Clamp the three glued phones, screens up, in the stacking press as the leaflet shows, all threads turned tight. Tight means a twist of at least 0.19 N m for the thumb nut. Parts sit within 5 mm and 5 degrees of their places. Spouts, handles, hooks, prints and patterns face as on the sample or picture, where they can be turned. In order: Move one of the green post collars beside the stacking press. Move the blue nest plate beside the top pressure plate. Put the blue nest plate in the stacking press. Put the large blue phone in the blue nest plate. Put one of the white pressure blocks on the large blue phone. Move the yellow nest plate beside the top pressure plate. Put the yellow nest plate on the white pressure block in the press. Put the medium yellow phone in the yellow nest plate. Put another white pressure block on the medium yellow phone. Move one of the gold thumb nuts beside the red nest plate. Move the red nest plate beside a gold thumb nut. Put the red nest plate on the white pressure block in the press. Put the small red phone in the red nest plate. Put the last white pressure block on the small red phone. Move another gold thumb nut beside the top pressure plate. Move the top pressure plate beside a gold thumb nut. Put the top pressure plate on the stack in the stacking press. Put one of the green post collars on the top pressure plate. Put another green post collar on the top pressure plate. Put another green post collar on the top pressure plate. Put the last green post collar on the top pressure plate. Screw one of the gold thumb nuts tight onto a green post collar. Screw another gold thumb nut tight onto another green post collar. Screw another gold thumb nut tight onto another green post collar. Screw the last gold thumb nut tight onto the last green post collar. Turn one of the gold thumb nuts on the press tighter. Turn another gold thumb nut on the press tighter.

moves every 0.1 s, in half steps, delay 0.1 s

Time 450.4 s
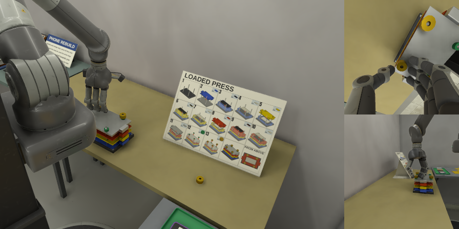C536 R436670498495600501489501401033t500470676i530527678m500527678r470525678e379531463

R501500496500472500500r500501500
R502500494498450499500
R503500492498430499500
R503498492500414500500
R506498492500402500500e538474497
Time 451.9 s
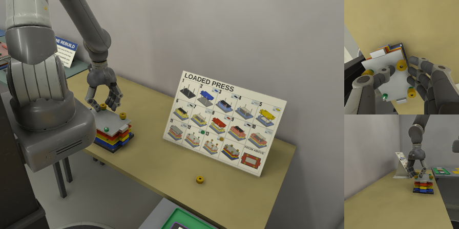C536 R441671496504600497573500568032t500471676i530527678m500527678r470526678e407515461

R504500508500398500500
R501498508500396500500
R500498510500396500500
R498500510500396500500
R496500509500398500500
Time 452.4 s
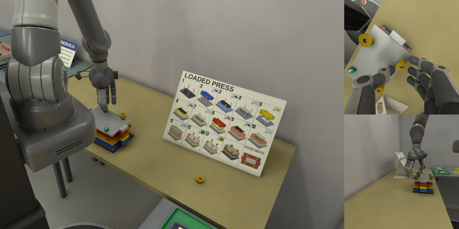C536 R442670499505600502472500596032t500471676i530527678m500527678r470526678e423511459

R495500507500398500500
R494500505500396500500e537498496
R491500506500396500500e535498495
R489500505500396500500e543500494
R492500501500396500500
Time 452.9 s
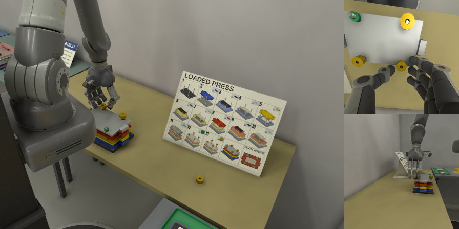C536 R439671501501600505404500529032t500471676i530527678m500527678r470526678e434511458

R491500499500396500500
R490500498500396500500
R491500496500396500500
R493500493500398500500
R493500493500402500500t500505500i500495500m500495500r500495500
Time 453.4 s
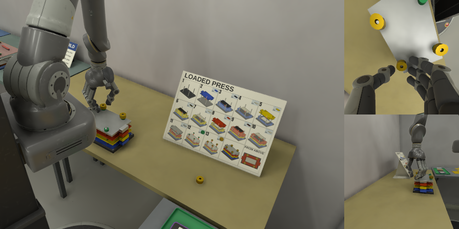C536 R437670500497600504424500435032t500471676i530527678m500527678r470526678e447512456

R494500491500408500500
R496500492500422500500i500495500m500495500e531506497
R497500493500442500500t500504500i500495500m500495500r500495500e521506498
R500500497500464500500t500504500i500495500m500495500r500496500
R501500498499484502500t500504500i500495500m500495500r500496500
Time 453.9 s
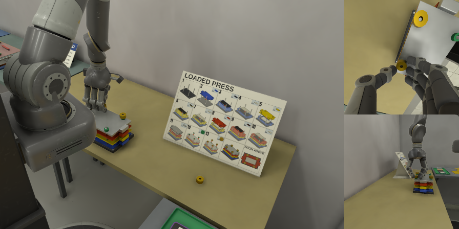C536 R436670498496600502479501402019t500477676i530519678m500519678r470519678e455513455

Rt500504500i500495500m500495500r500496500
R500500500500502500500t500499500i500495500m500500499r500496500
Ri500495500m500500499r500496500
Ri500498500r500496501
Ri500500499r500496500
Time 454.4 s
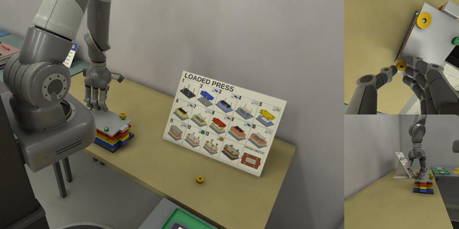C536 R436670498495600501480500402019t500477676i530514679m500519678r470513678e455513455

R500500500r500495500
Rt500501500i500498500r500499500
R500500500500502500500t500511496i500493498m500495498r500495498
R502500501500518500500t500521491i500487495m500489496r500491495
R500500503500538500500t500528487i500484493m500485495r500487494
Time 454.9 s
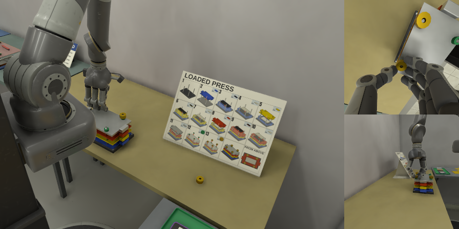C536 R436670498495600502475500403015t500480675i530513678m500518677r470506676e455513455

R502500504500560500500t500523489i500486494m500487495r500492496
R504498505500580500500t500524488i500484493m500485494r500495497
R507498505500594500500r500498499
R507500505500602500500e448490508
R508498503500606500500t500523489e444492507
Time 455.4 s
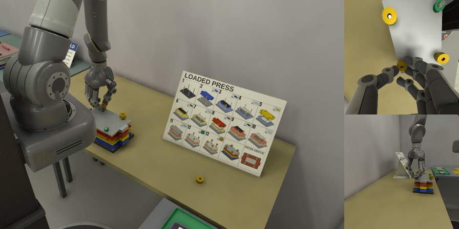C536 R437671500497600504421500439012t500481674i530513678m500517677r470497672e448512456

R509498501500608500500
R510498500501606498500
R509498497501606498500
R508498496500606500500
R509498494500606500500
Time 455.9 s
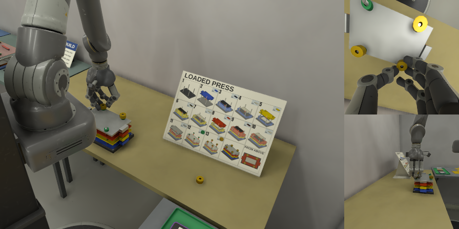C536 R440671500502600505410500543012t500481674i530513678m500517677r470497672e433511458

R507498493501608498500
R506498492501606498500
R504498491500604500500
R501498491500606500500e444508507
R500498490498606499500
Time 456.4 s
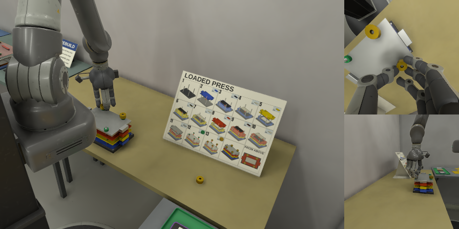C536 R442671498504600501489499599012t500482674i530513678m500517677r470497672e421512460

R499498492498604499500
R496498492500604500500
R496498492500606500500
R495498494500606500500
R493498495500604500500
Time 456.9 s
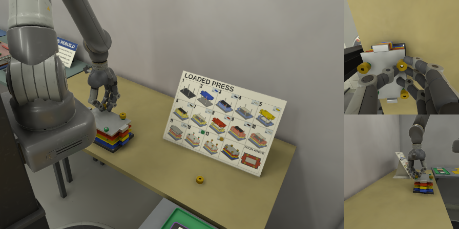C536 R441671495503600497578500563012t500482674i530513678m500517677r470497672e409515461

R492498497500604500500e446520504
R491498499500606500500
R492498501500606500500
R493498503500606500500
R494498505500606500500
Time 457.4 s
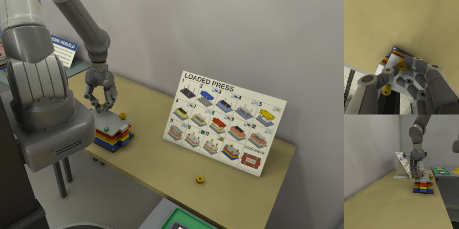C536 R438671494499600496595500469011t500482674i530513678m500517677r470497672e395520462

R495498507500604500500
R497498508500606503500
R497498505500606503500m500482493e453530504
R499498502500602500500i500490495m500479492
R497498500500592500500i500495497m500478492
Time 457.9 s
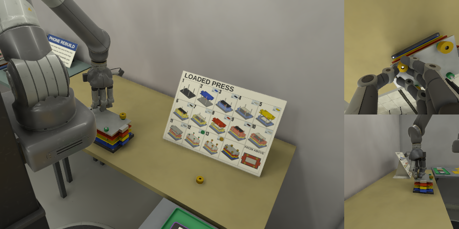C536 R436671498495600499529500404016t500482674i530503675m500522678r470497672e383528464

R498496499500572500500i500498498m500477491
R498496496500552500500i500501500m500475491
R497496493500530500500
Rt500520490i500504501m500474490
hold
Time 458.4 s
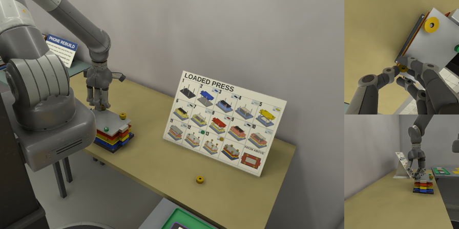C536 R437671499495600501490500400016t500483674i530499673m500523678r470497672e379531464

hold
R496496492500510500500t500511495i500503501m500486495
R496496492500516500500t500501500i500501500m500499500
R496496492498518499500t500498500i500502500m500501500r500502500
R495498494498520499500t500498500i500504501m500502500r500503500
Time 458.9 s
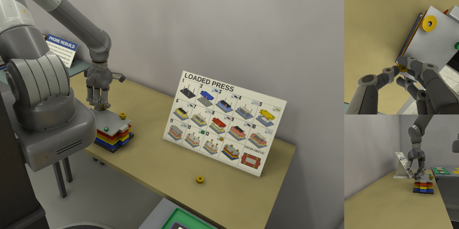C536 R437671499495600502484501401019t500482675i530498672m500524679r470497672e379532464

R496500495500520500500t500498499i500508502m500504499r500505500
R496500495500518500500t500493500i500520505m500507500r500515503
Rt500485501i500534507m500509500r500521505
Ri500537508m500504500r500523505
Rt500494501i500536509m500499500r500517504
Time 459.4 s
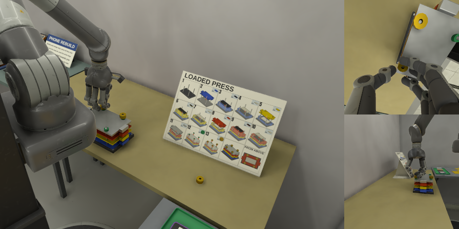C536 R436670498495600502471501404040t500469675i530521676m500532679r470518676e377533463

Rr500511502
Ri500501501
Rt500501500i500494499
Rr500502500
R503500500r500502500
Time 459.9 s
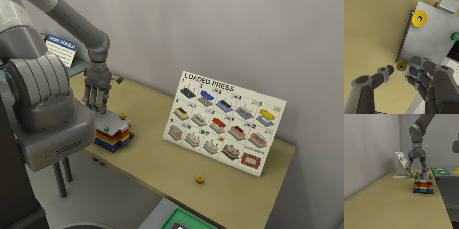C536 R436671498495600502471500404038t500468676i530531678m500529678r470528678e377533463

Ri500498500
hold
hold
hold
hold
hold
hold
Rr500499500
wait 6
Rr500501500
hold
hold
R500494500
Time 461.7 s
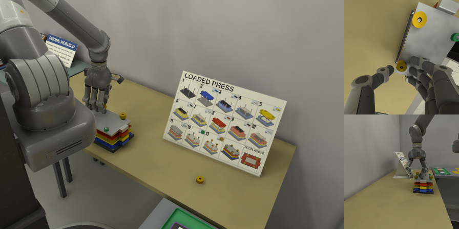C536 R436671498495600502471500404038t500468676i530529678m500529678r470530678e377533463

R500488500
R498474499
R500458500
R501448498
R501448498
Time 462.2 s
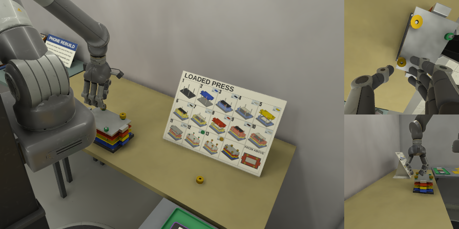C536 R436662498495600502472501404038t500468676i530529678m500529678r470530678e377527457

R500460500
R499474502
R502488501
R502496501
hold
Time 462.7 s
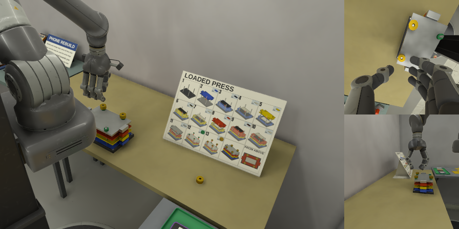C536 R436655498495600502471500404038t500468676i530529678m500529678r470530678e377523453

hold
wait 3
R497500500
hold
hold
hold
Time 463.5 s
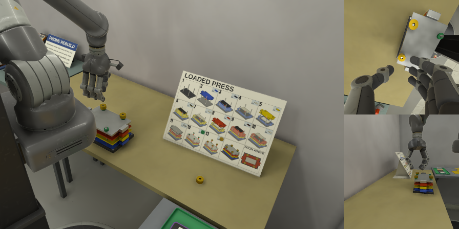C536 R436655498495600502471500404038t500468676i530529678m500529678r470530678e377523453

B498500498
B491500488
B480500473
R501498498500502500500 B468501457
B458502446
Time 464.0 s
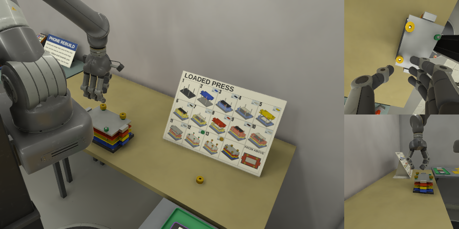C536 R438656493495600502466500406038t500468676i530529678m500529678r470530678e376524451

R500498497 B453502440
R500500497 B452502438
B455502439
B461502447
B470501460
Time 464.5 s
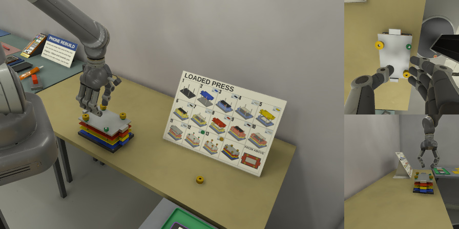C536 R442655469496600503444500417038t500468676i530529678m500529678r470530678e371523443

B483500477
R500500503
hold
hold
R498500499
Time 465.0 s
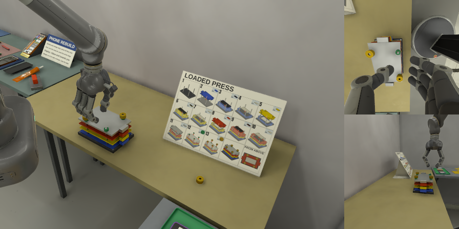C536 R442655464496600503440500420038t500468676i530529678m500529678r470530678e370523442

hold
R500500500
hold
hold
R503488500500496500500
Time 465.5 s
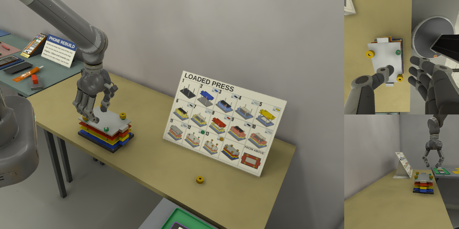C536 R442655463496600503440500420038t500468676i530529678m500529678r470530678e370523442

R508476496500490500500
R518474491501476498500
R532482486501460498500
R547494482501442498500
R559508478501428498500
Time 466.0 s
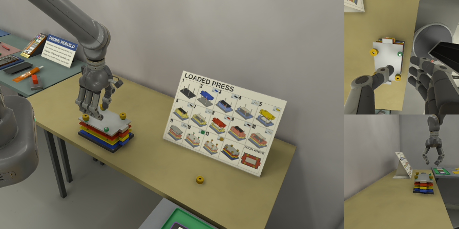C536 R447651461496600503460501408038t500468676i530529678m500529678r470530678e379517438

R564516474502420497500
R568520472502414497500
R568520472502412497500
R568520472502412497500
R568520472502412497500
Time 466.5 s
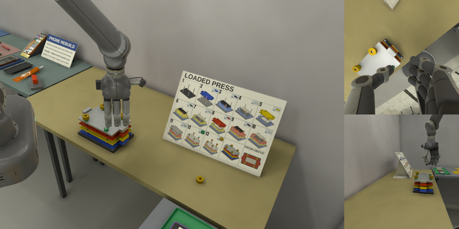C536 R465656454497600502538503408038t500468676i530529678m500529678r470530678e404514437

R569522470502412497500e583504489
R570522473504412498500e582506487
R568522472502412497500e581508481
R569520470502412497500e578508479
R569520470502412497500
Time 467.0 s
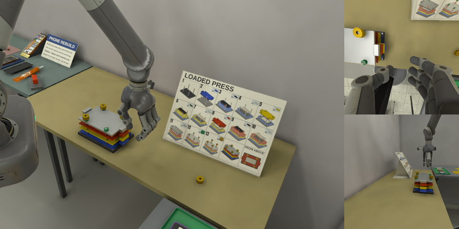C536 R484662446497600502595503468038t500468676i530529678m500529678r470530678e427516433

R568522472502412497500
R568522472502412497500
R568520472502412497500
R568520472502412497500
R568522472502412497500
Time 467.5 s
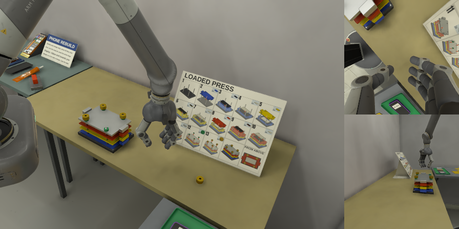C536 R503668438498600502587501549038t500468676i530529678m500529678r470530678e448520423

R571522471501412498500e564526464
R569522470501412498500e560530463
R568522472502412497500
R568520472502412497500
R568522472502412497500
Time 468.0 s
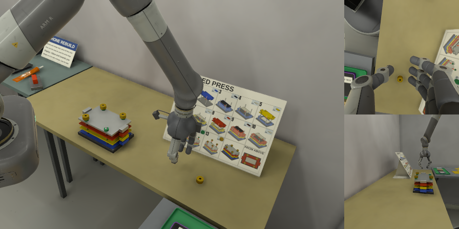C536 R522674430498600502520499598038t500468676i530529678m500529678r470530678e465529412

R564524474502416497500
R560524476501424498500
R548528480500438497500
R536532486500452497500
R520532492501472498500
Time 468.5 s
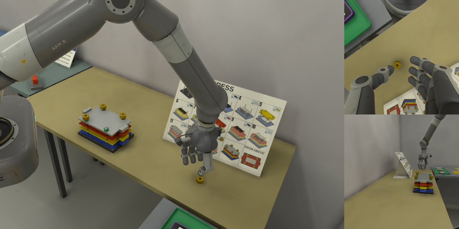C536 R538681424498600501452498588038t500468676i530529678m500529678r470530678e478539402

R509526497501488498500
R504516498501496498500
R502506501501498498500
R500500500
hold
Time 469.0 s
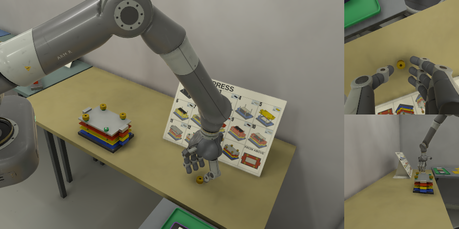C536 R541686423499600502443498582038t500468676i530529678m500529678r470530678e480542400

hold
hold
R500508500
R501518498
R501528498
R501532498e509522511
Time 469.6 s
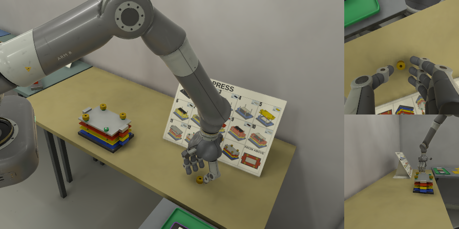C536 R541688423499600502443498582038t500468676i530529678m500529678r470530678e481545400

R500526500e508518510
R500516500
R498508499
hold
hold
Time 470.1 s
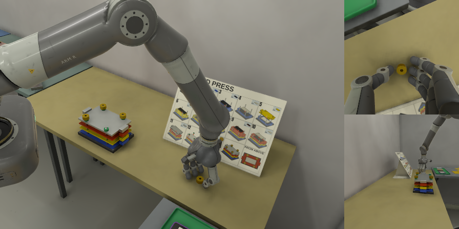C536 R541693423499600502443498582037t500468676i530529678m500529678r470530678e482547402

Rt500504500i500496500m500495499r500496500
Rt500511500i500489500m500494499r500489500
Rm500494500
Rt500504500i500495500m500496500r500495500
Ri500497500m500496500r500497500
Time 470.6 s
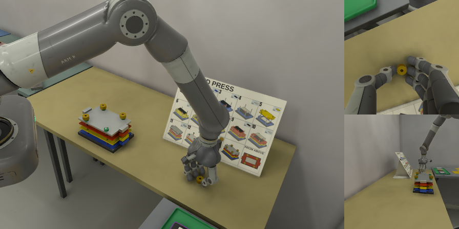C536 R541693423499600502443498582024t500476676i530520678m500524678r470520678e482547402

Rt500506498i500497499m500497499r500498499
Rt500513495i500494498m500494498r500494498
Rt500519493i500492497m500491497r500492497
hold
Ri500495499m500486496r500495499
Rt500512496i500497499m500483495
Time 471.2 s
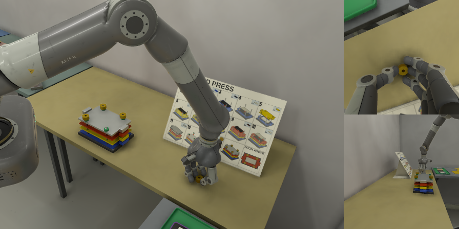C536 R541693423499600502443498582021t500482674i530512675m500527679r470512675e482547402

hold
Rt500510497i500499500
Rt500508498i500501501m500485496r500501501
R499498502t500506498i500502501m500487497r500502501
R499492502t500505498i500502501m500489497r500502501
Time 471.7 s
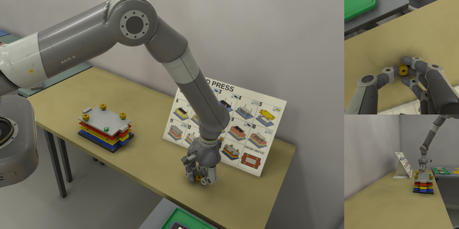C536 R541693423499600502443498582021t500481675i530510675m500526679r470511676e482547402

R502486501t500504499i500503501r500503501
R501484498t500502499i500503501m500490497r500503501
R501482498t500502500i500503501r500503501
R500482500t500502500m500491498
R500486500t500503499m500490497
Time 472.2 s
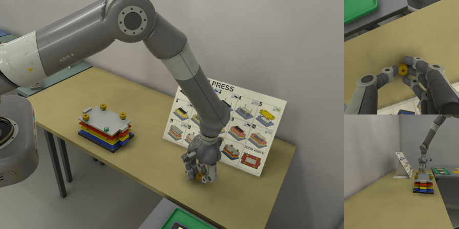C536 R541690423499600502443498582022t500479676i530514677m500525679r470515677e481544401

R500492500
Rt500505498m500492498
Rm500492498
hold
Rm500491497
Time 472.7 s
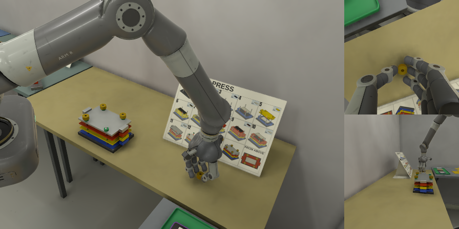C536 R541688423499600502443498582022t500479676i530514677m500524679r470515677e481544401

hold
R498490499
R494480501500498500500r500499500
R485466507500492500500i500499500
R475460512500484500500
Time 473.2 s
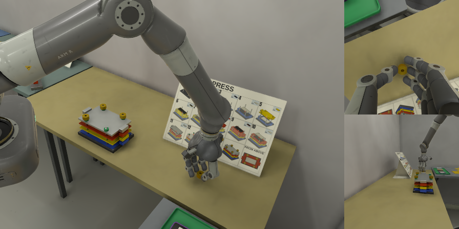C536 R540685423499600502442498582022t500479676i530514677m500524678r470515677e479540401

R459462517500474500500
R448470522500468500500
R443476526500466500500
R441482525499466502500t500504499i500501500m500492498r500501500
R441482525499464502500
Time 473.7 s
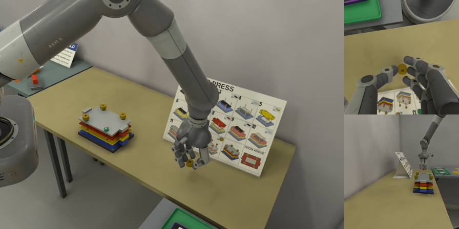C536 R527677429499600502422498563022t500479676i530513677m500524678r470514677e471530401

R441482525500464500500
R440482527500464500500
R441484525500464500500
R440484527499466502500
R441482525499466502500
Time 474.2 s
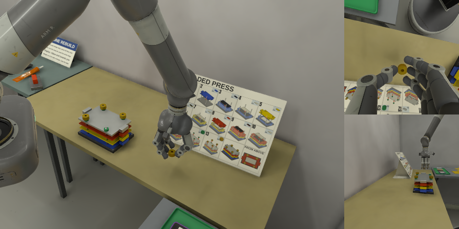C536 R511672436499600501406499533022t500478676i530514677m500524679r470515677e464522402

R443482526500464500500
R441484525500464500500e470478508
R441482525499464502500e470480508
R443482526499466502500e473480503
R441482525500466503500e476480503
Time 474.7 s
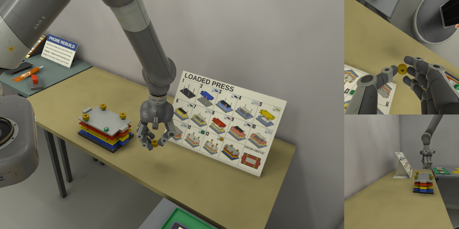C536 R495667443499600500400499499022t500478676i530514677m500524679r470515677e456516403

R441482525502464501500e474480502
R441484525500464500500
R440484527499464502500
R441482525500466503500
R443482526502466501500
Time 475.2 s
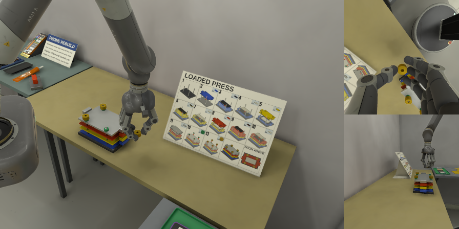C536 R478663450498600500406498466022t500478676i530514677m500524679r470515677e449511404

R441484525500464500500
R440482527499464502500
R441482525499464502500
R444484524502466501500
R441486525502466501500
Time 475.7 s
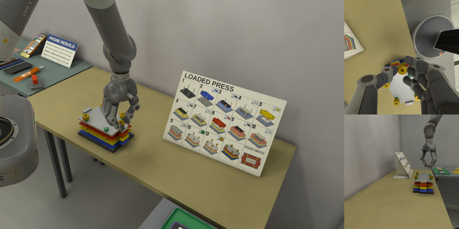C536 R462658457498600499423498436022t500478676i530514677m500524679r470515677e442507405

R444490524500466503500
R452500520499470502500
R463512515500478500500
R476518510502486501500e512512514
R491518503e520514507
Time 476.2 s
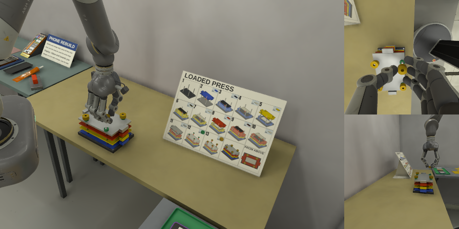C536 R449658463498600499443498418022t500478676i530514677m500524679r470515677e441508409

R500512500e515510503
hold
R499500502500500500500
hold
hold
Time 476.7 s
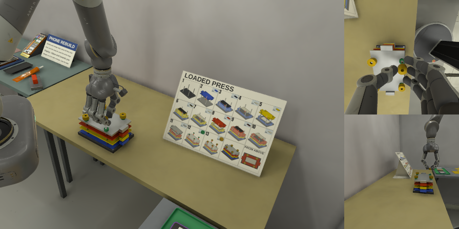C536 R449660463498600499444498417022t500478676i530514677m500524679r470515677e443509409

hold
R502506497
R503514495
R505522496
R504528498
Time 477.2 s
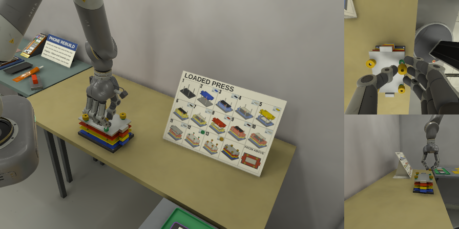C536 R449663463497600499444498417022t500478676i530514677m500524679r470515677e444510410

R501524498
R501516498
R501510498
R500508500
hold
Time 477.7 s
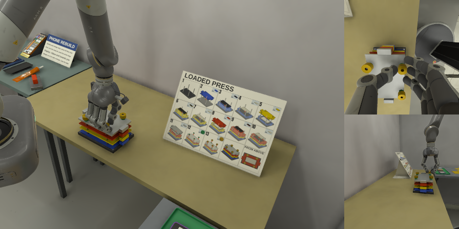C536 R450668462497600499444498417022t500478676i530514677m500524679r470515677e447513414

hold
hold
R500502500
R500504500
hold
hold
